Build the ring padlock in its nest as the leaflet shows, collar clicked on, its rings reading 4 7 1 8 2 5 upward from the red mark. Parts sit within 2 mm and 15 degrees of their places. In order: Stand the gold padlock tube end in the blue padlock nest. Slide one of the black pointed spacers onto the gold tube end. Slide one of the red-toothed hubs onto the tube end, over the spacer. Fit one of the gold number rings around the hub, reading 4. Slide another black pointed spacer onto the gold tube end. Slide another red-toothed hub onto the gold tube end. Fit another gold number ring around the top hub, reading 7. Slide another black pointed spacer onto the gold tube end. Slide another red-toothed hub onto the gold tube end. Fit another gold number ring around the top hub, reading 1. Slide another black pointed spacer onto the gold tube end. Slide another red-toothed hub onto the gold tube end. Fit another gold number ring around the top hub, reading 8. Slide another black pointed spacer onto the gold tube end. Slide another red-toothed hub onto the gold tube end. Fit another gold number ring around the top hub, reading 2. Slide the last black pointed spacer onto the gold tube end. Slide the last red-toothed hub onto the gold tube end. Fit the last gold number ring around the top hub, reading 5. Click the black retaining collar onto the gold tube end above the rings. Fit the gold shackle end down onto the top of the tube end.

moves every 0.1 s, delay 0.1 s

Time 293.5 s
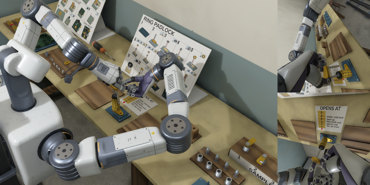C541 R486697497400502494502600500000t514540624i517551625m506544568r490542560l479540555e532681416 L480695493527587542416500554036t515489624i515418626m506457575r490460566l478461560e398645553

hold
hold
hold
hold
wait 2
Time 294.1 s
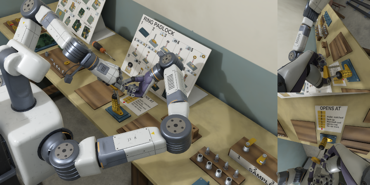C541 R486697497400502494502600500000t514540624i517551625m506544568r490542560l479540555e532681416 L480695493527587542416500554036t515489624i515418626m506457575r490460566l478461560e398645553

hold
hold
hold
hold
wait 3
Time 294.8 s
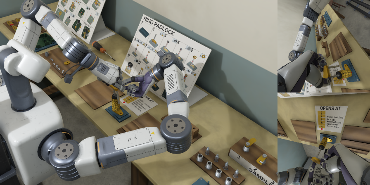C541 R486697497400502494502600500000t514540624i517552625m506544568r490542560l479540555e532681416 L480695493527587542416500554036t515489624i515418626m506457575r490460566l478461560e398645553

hold
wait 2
Ri500498499
hold
hold
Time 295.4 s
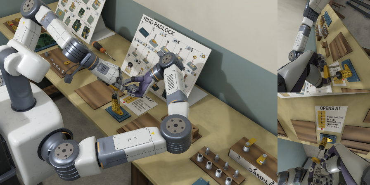C541 R486697497400502494502600500000t514540624i517552625m506544568r490542560l479540555e532681416 L480695493527587542416500554036t515489624i515418626m506457575r490460566l478461560e398645553

hold
hold
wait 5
Rt501503499
Rt501504499i500497499
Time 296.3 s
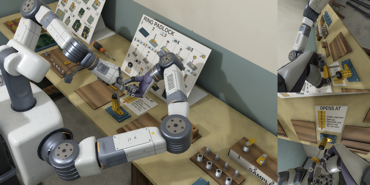C541 R486697497400502494502600500000t514540624i517552625m506544568r490542560l479540555e532681416 L480695493527587542416500554036t515489624i515418626m506457575r490460566l478461560e398645553

hold
hold
Rt501503499i500498499
hold
hold
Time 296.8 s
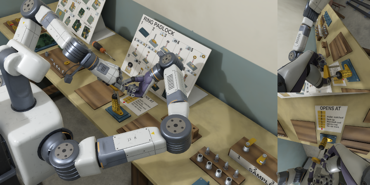C541 R486697497400502494502600500000t514541623i517552625m506544568r490542560l479540555e532681416 L480695493527587542416500554036t515489624i515418626m506457575r490460566l478461560e398645553

hold
hold
hold
hold
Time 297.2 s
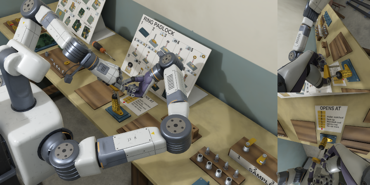C541 R486697497400502494502600500000t514541623i517552625m506544568r490542560l479540555e532681416 L480695493527587542416500554036t515489624i515418626m506457575r490460566l478461560e398645553

hold
hold
Rt501502500i501497499
hold
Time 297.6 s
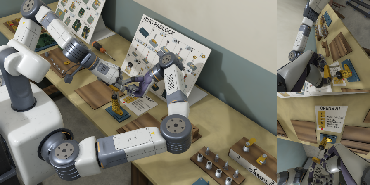C541 R486697497400502494502600500000t514541623i516553625m506544568r490542560l479540555e532681416 L480695493527587542416500554036t515489624i515418626m506457575r490460566l478461560e398645553

hold
Ri500496499
hold
hold
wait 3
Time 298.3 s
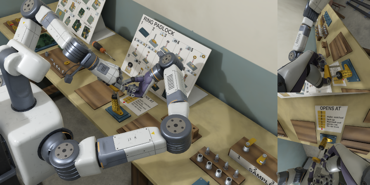C541 R486697497400502494502600500000t515542624i516554626m506544568r490542560l479540555e532681416 L480695493527587542416500554036t515489624i515418626m506457575r490460566l478461560e398645553

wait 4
R500500500
R501501501
R502501501
R502501501
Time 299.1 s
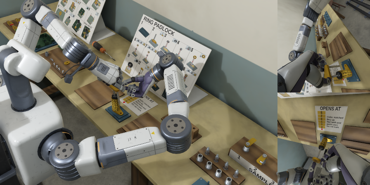C541 R487698497400502494502600500000t515542624i516554626m506544568r490542560l479540555e532682417 L480695493527587542416500554036t515488624i515418626m506457575r490460566l478461560e398645553

R502501501
R502501501
R502502501
R503502501
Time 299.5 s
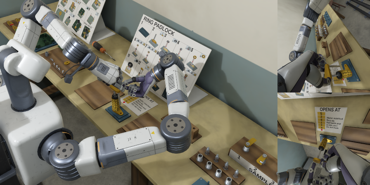C541 R487698497400502494502600500000t515541624i517552625m506544568r490542560l479541555e532682417 L480695493527587542416500554036t515488624i515418626m506457575r490460566l478461560e398645553

R504501502
R505500502t501502499i501498499
R505500503t501502499
R505500503
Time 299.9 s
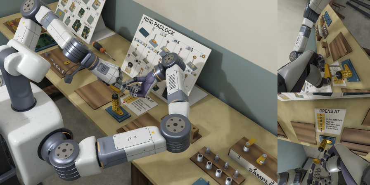C541 R489698498400502494502600500000t515541624i517552625m506544568r490542560l479541555e532682418 L480695493527587542416500554036t515488624i515418626m506457575r490460566l478461560e398645553

R504500502
hold
hold
hold
L495500493504503496500t500495500i500505500
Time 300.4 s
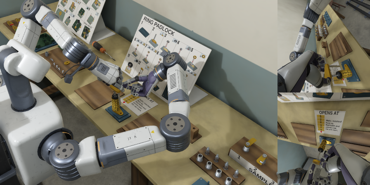C541 R490698499400502494502600500000t515541624i517552625m506544568r490542560l479541555e532682419 L480695493527587542416500554036t515488624i515418626m506457575r490460566l478461560e398645553

L492501486508505493500
R500500500 L491503486i500505500
L495506492t500496500i500503500
L499509499500500500500t500499500i500503499
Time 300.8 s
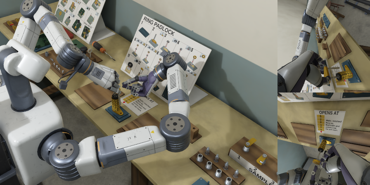C541 R490698498400502494502600500000t515541624i517552625m506544568r490542560l479541555e532682419 L477696489535581547419502558028t515483624i515424626m506457575r490460566l478461560e398642551

L502510502t501493499i501509498m500500498r500500499l501500498
L503507504t500498500i500503500m500500499r499500500l500500499
L503505504t500492499i500508499m500500498r500500499l500500498
Lt499502501i499496501m500500501r500500501l500500501
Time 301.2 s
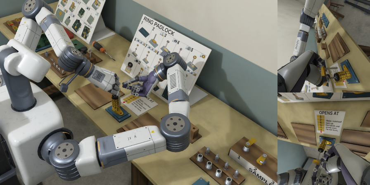C541 R490698499400502494502600500000t515541624i517552625m506544568r490542560l479541555e532682419 L478699490535581547419501558020t515478624i516430625m506457573r490460565l478461559e400644551

L501501502
Lt500504501
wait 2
L501500501
L502499503e498498498
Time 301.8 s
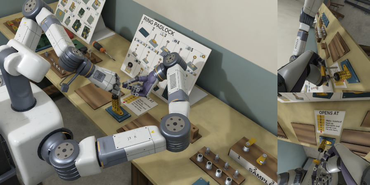C541 R490698499400502494502600500000t515541624i517552625m506544568r490542560l479541555e532682419 L478700490535581547419501558024t515481625i515426625m506457574r490460566l479461560e399645552

L503499503500498501500
L503499502499497501500
L503499501497496502500
L503499502497496502500
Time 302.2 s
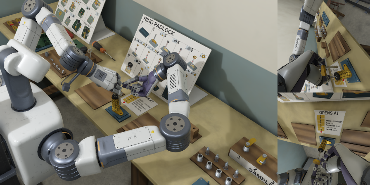C541 R490698499400502494502600500000t515541623i517551625m506544568r490542560l479541555e532682419 L479699491533582547417501556024t515481625i515426625m506457574r490460566l479461560e400644551

L503500502497496502500
L503500502498496502500
L502501502498497502500
Ri500499500 L502500501498497502500
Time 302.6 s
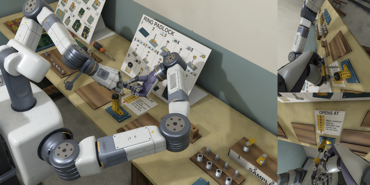C541 R490698499400502494502600500000t514541623i517552625m506544568r490542560l479540555e532682419 L480699492527585545414500551025t515481625i515425626m506457574r490460566l478461560e401644551

L502501501498497501500
Rt501501499 L502500501498498501500
Ri500498499 L501501501499499501500
hold
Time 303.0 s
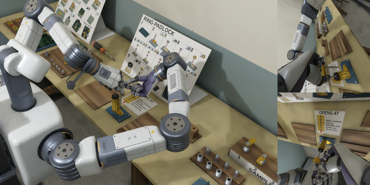C541 R490698499400502494502600500000t515541623i517552625m506544568r490542560l479541555e532682419 L481700492525587544413500549025t515481625i515425626m506457574r490460566l479461560e401644551

hold
hold
R505495496t500499500i500501500m500500501r500499501 L496491503t500510500i500490500
R511489491t500488502i499512502m500499503r500500502l500500501 L491483507
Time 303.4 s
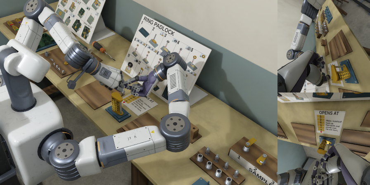C541 R490698499400502494502600500000t515540623i517552625m506544568r490542560l479541555e532682418 L481700492524587544412500548025t515481625i515425626m506457574r490460566l479461560e401644551

R517484484t500477501i498524501m500499505r500500502l500500502e501491486 L484478517
R520483479t500476501i498525500m500500505r500500502l500500503 L478479526
R523483473m500500502r500500502l500500502 L474482536
R525483469m500500501r500500502 L472485541e449517518
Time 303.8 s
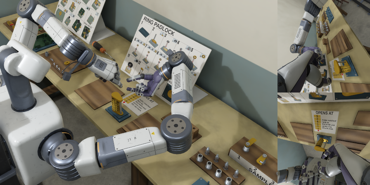C541 R497692492400502494502600500027t515518624i515576626m506543573r490541563l479540558e532679412 L474691500524587544413500548039t515490625i515416626m506457574r490460566l479461560e387646556

R525484468m500500501r500500502l500499501 L473487541
R523486469 L474487539
R518489475r500499501 L478489532
R516491481t500501500i500499500r500499501l500499501 L483492526
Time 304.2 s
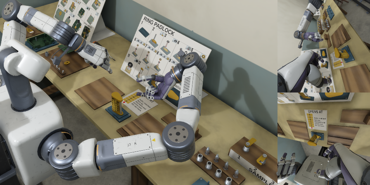C541 R505687481400502494502600500033t515514624i515580626m506543574r490541565l479540559e533679405 L465687514525587543413500549039t515491625i515416626m506457574r490460566l479461560e372653561

R510494489 L491496515
L497498506
R500500499
hold
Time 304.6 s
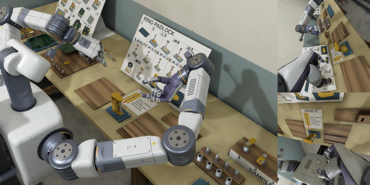C541 R510684476400502494502600500032t515514624i515579626m506543574r490540566l478539560e533678402 L460685521524587544413500549039t515491625i515416626m506457574r490460566l479461560e365657563

hold
hold
R500500500
hold
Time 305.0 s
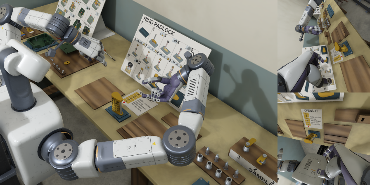C541 R510685476400502494502600500032t515514624i515579626m506543574r490540566l478539560e533678402 L460685521524587544413500548039t515491625i515416626m506457574r490460566l479461560e365657563

hold
hold
hold
hold
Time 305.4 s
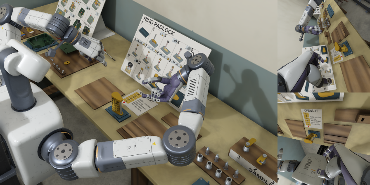C541 R510685476400502494502600500032t515514624i515579626m506543574r490540566l478539560e533678402 L460685521524587544412500548039t515491625i515416626m506457574r490460566l479461560e365657563

done
